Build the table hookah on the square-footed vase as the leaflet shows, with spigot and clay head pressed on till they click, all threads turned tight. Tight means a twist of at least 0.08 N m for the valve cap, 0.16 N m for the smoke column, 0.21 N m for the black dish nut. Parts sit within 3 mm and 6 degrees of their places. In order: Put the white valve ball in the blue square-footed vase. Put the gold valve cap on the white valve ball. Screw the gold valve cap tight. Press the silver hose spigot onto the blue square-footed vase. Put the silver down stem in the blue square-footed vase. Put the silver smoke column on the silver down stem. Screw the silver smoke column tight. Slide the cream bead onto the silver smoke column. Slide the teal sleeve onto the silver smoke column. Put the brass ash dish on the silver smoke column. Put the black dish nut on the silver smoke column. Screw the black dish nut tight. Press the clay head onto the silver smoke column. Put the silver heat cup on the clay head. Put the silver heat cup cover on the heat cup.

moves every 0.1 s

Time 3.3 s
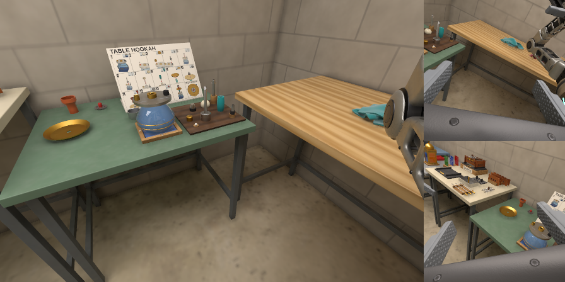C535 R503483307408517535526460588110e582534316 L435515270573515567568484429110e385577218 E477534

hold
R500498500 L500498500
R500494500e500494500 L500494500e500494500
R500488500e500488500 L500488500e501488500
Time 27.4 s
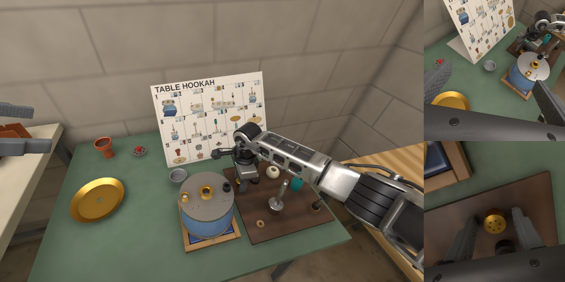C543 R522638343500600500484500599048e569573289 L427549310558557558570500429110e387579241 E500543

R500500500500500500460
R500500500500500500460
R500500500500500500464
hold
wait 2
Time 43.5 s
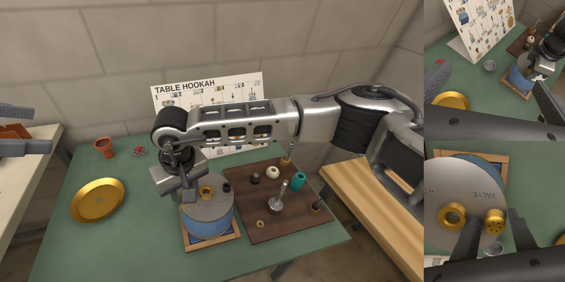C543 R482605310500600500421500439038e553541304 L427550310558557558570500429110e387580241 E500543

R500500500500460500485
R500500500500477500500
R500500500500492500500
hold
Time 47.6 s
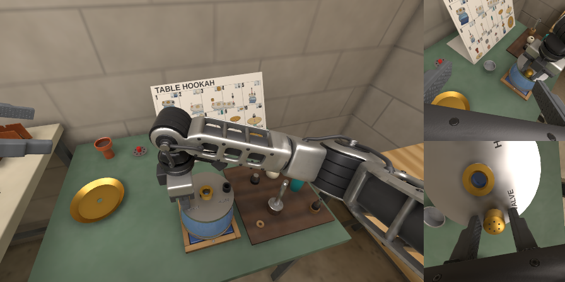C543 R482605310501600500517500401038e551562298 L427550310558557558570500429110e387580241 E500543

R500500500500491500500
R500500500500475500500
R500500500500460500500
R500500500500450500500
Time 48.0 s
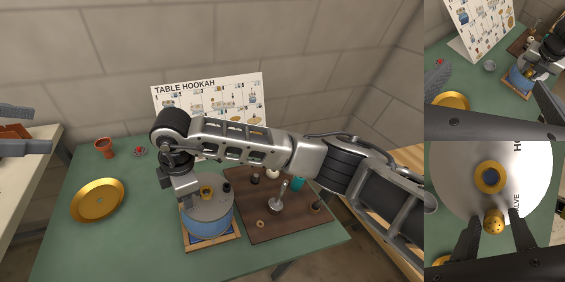C543 R482605310501600500541500409038e552560299 L427550310558557558570500429110e387580241 E500543

R500499500500444500500
R500499500499442500500
R500500500499442500500
R500500500500442500500
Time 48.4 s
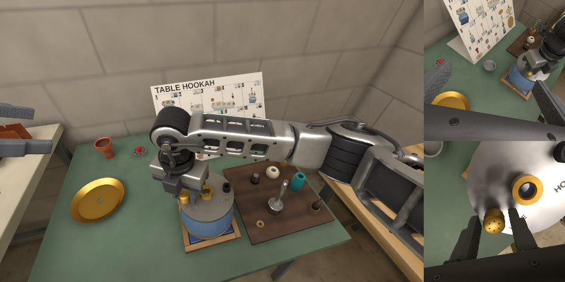C543 R482605310500600500595500468038e553555301 L427550310558557558570500429110e387580241 E500543

R500500500500442500500
R500500500500442500500
R500500500500442501500
R500500500500442501500
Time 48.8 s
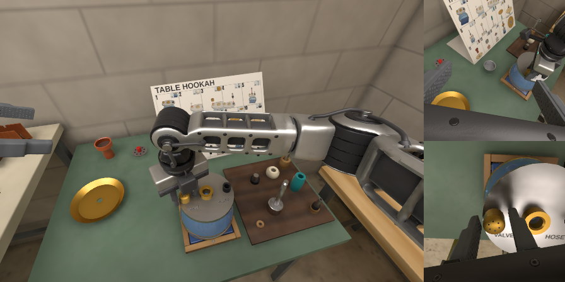C543 R482605310500600500580500560038e553550302 L427550310558557558570500429110e387580241 E500543

R500500500500442500500
R500500500500442500500
R500500500500442500500
R500500500500442500500
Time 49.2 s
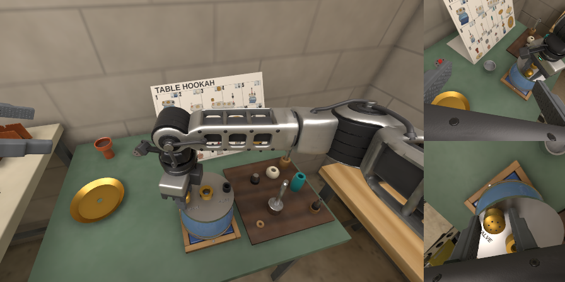C543 R482605310500600500507500600038e554547303 L427550310558557558570500429110e387580241 E500543

R500500500500442500500
R500500500500442500500
R500499500500441500500
R500500500500441500500
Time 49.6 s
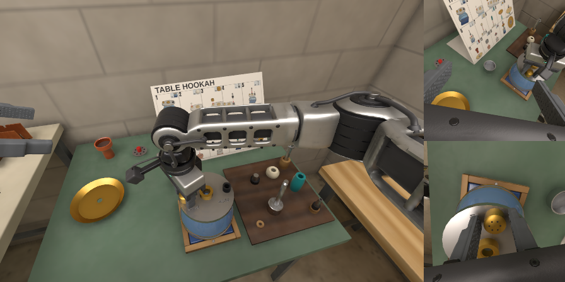C543 R482605310500600500437500578038e553544304 L427550310558557558570500429110e387580241 E500543

R500500500500442500500
R500500500500442500500
R500500500500442500500
R500500500500442500500
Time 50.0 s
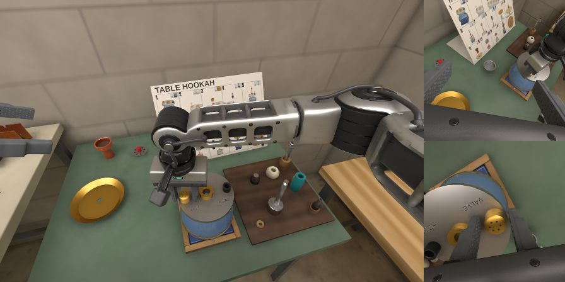C543 R482605310500600500400500491038e553541304 L427550310558557558570500429110e387580241 E500543

R500500500500442500500
R500500500500442499500
R500500500500446499500
R500500500500453500500
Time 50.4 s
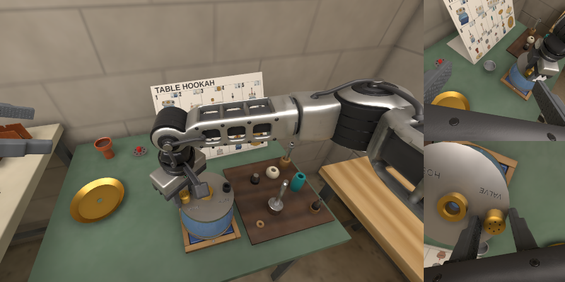C543 R482605310501600500440500420038e552539304 L427550310558557558570500429110e387580241 E500543

R500500500500467500482
R500500500500485500500
hold
hold
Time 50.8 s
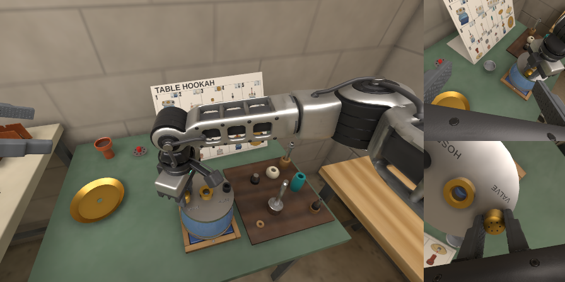C543 R482605310500600500466500406026e552539304 L427550310558557558570500429110e387580241 E500543

R500500500500509500500
R500500500500524500500
R500500500500540500500e502508499
R500500500500551500500
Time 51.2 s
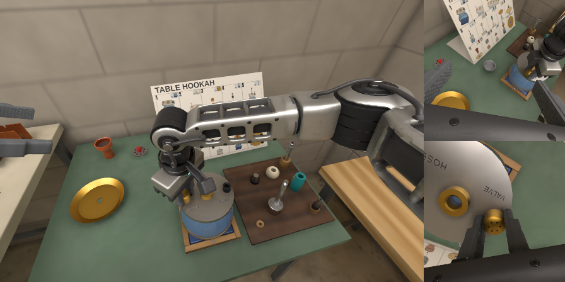C543 R482605310500600500437500422026e553540304 L427550310558557558570500429110e387580241 E500543

R500500500500556500500
R500500500500558500500
R500500500500559500500
R500500500500558500500
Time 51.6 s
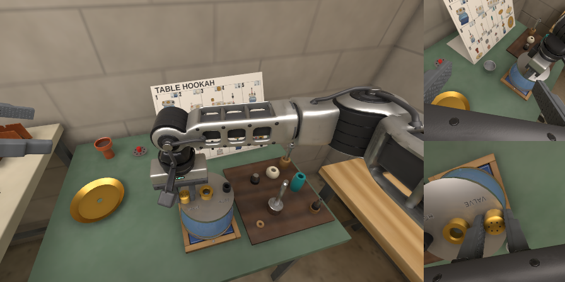C543 R482605310500600500400500496026e553543304 L427550310558557558570500429110e387580241 E500543

R500500500500558500500
R500500500500559500500
R500500500500559500500
R501500500500558500500
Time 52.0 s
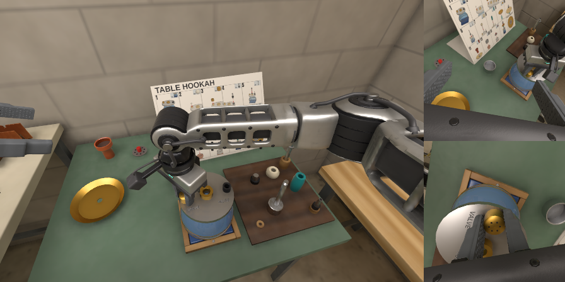C543 R481605310500600500432500573026e553545303 L427550310558557558570500429110e387580241 E500543

R501500500500558500500
R501500500500558500500
R501500500500558500500
R501500500500559500500
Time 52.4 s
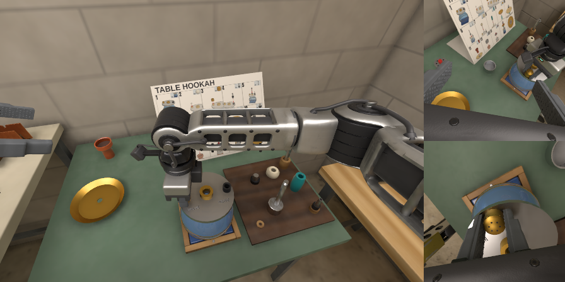C543 R481605310499600500511500599026e554548303 L427550310558557558570500429110e387580241 E500543

R501500500500559499500
R501500500500558499500
R501500499500558500500
R501500499500558500500
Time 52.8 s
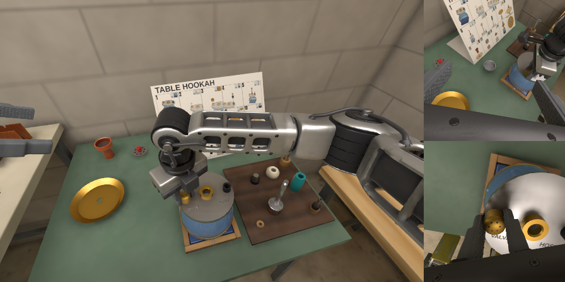C543 R482606310499600500583500556026e554551302 L427550310558557558570500429110e387580241 E500543

R501500499500558500500
R500500499500558500500
R500500499499558500500
R500500499499559500500
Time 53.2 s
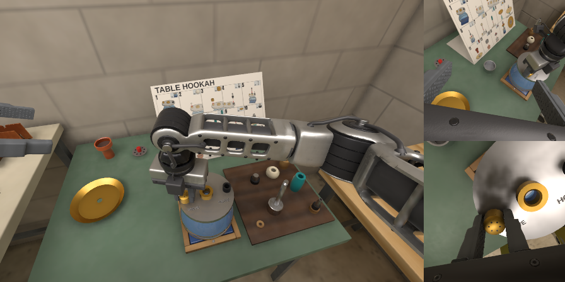C543 R482606310500600501597500474026e553555301 L427550310558557558570500429110e387580241 E500543

R500500499500555500500
R500500500500548500500
R500500500500533500500
R500500500500516500500
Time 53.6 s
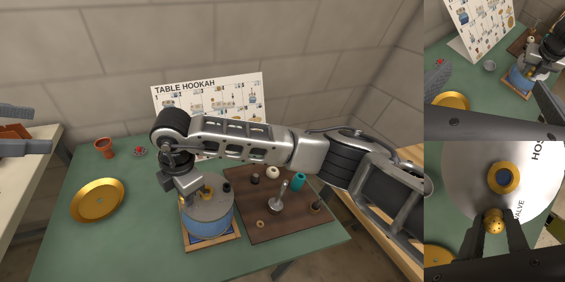C543 R482606310500600500562500422027e552558299 L427550310558557558570500429110e387580241 E500543

hold
hold
R501500500500500500515
hold
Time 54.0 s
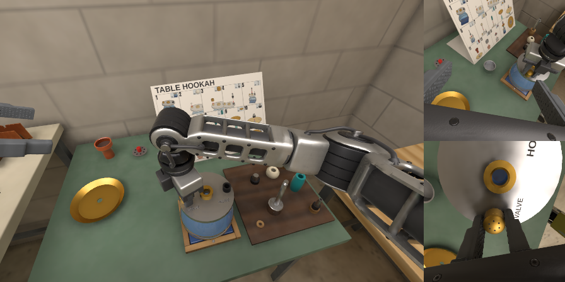C543 R482606310500600500556500417041e552558299 L427550310558557558570500429110e387580241 E500543

R500500500
hold
hold
hold
R505490500501499499500
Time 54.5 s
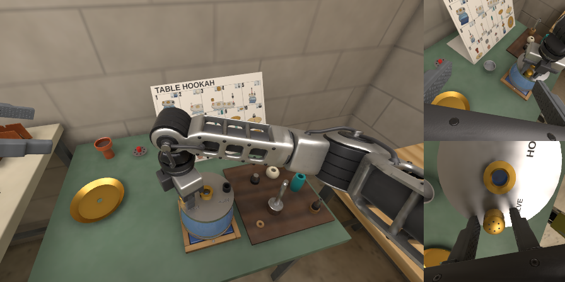C543 R482605310501600500556500417042e552558299 L427550310558557558570500429110e387580241 E500543

R513480500502497498500
R527477501503495497500e521479507
R539479501503495496500e533471507
R548483501503496496500e541470503
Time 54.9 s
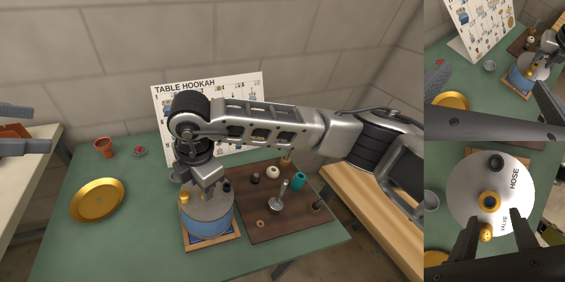C543 R495595310505600506561501421042e561550302 L427549310558557558570500429110e387580241 E500543

R552487500503496496496
R555492500502496497500
R555494500502496497500
R555497501502496497500
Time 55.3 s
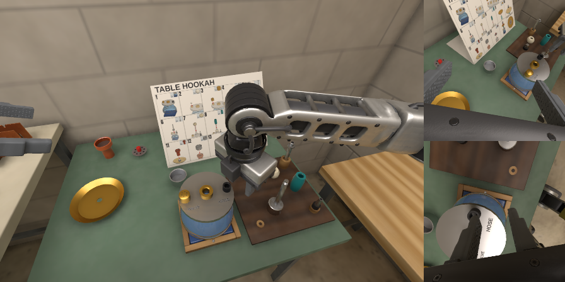C543 R518592310509599510566502425038e582544298 L427549310558557558570500429110e387580241 E500543

R555499502502496497500
R555502502502497497500
R554505502502497497500
R554509503502496496500
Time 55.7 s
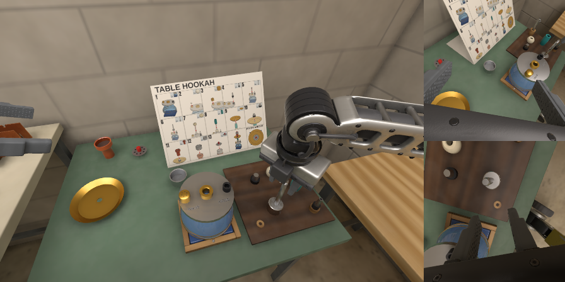C543 R541593311512598514570502428038e602542286 L427549310558557558570500429110e387580241 E500543

R553512504502496496500
R551517505503497497500
R549522506503497497500e528495463
R544528507502496497500e520499469
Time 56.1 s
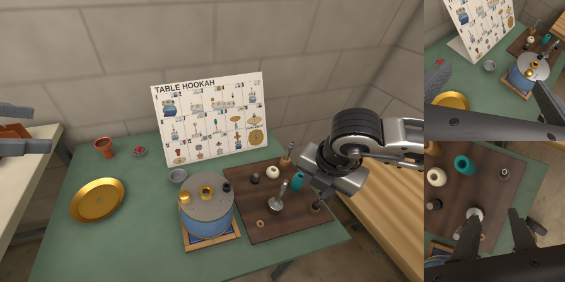C543 R563602313516597518574501432038e616541269 L427550310558557558570500429110e387580241 E500543

R538531509503496497500e513503476
R528534509502497497500e507506486
R520532509502497498500
R512527507502498498500
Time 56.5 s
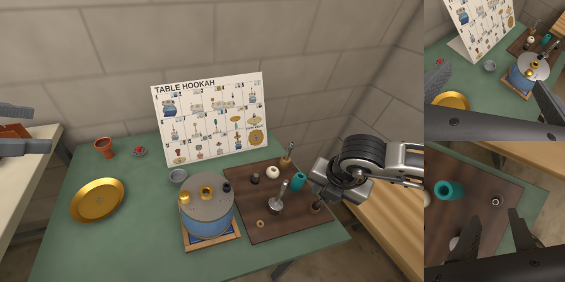C543 R574614317518596521577500436038e619543263 L427550310558557558570500429110e387580241 E500543

R507521505502499499500
R503511503
R501503501
hold
hold
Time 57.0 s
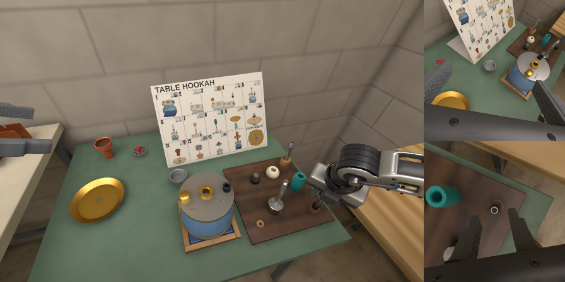C543 R576620318518595523577501437038e619545262 L427550310558557558570500429110e387580241 E500543

R501510501
R503519503
R503522504
R503519504500499499500
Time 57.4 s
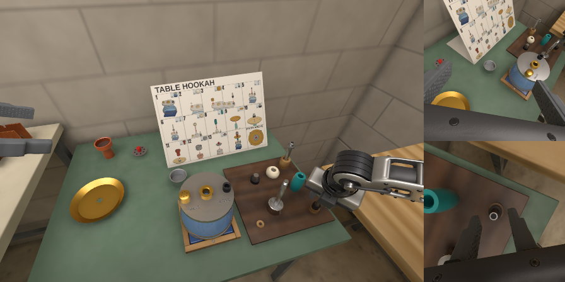C543 R577626319518596523577500437038e618547263 L427550310558557558570500429110e387580241 E500543

R503514503
R502509502500500500500
R500505501
hold
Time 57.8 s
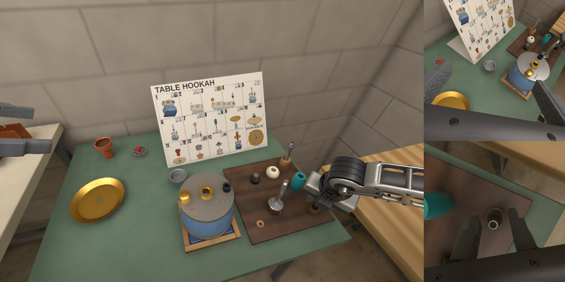C543 R577631320519595523578500437038e617549264 L427550310558557558570500429110e387580241 E500543

hold
R500499500500500500463
hold
hold
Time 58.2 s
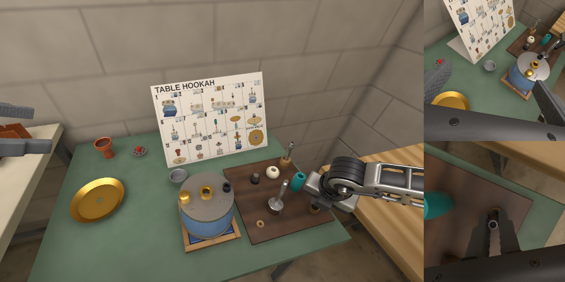C543 R577631320519595523578500437012e617549264 L427550310558557558570500429110e387580241 E500543

hold
hold
hold
R500489500500499500500
R498476499500497500500
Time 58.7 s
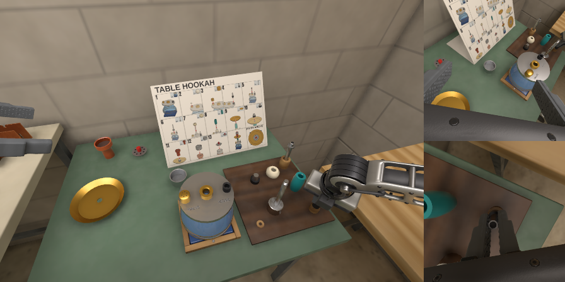C543 R577627320519595523578500438012e617549264 L427550310558557558570500429110e387580241 E500543

R488467494500494500500
R477465488500490500500
R466466484500489500500e499489507
R460470483499489500500
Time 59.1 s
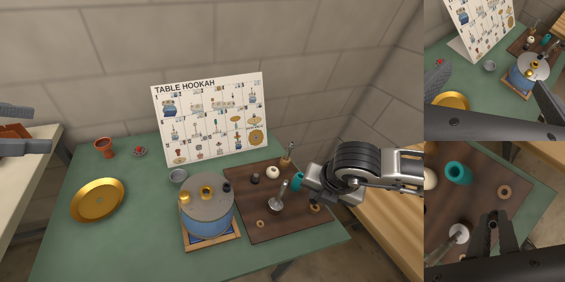C543 R566613315515595526586500450012e619544264 L427550310558557558570500429110e387580241 E500543

R455473485499490500500
R452476488500491500500
R450478492500491500500
R449479495500491500500
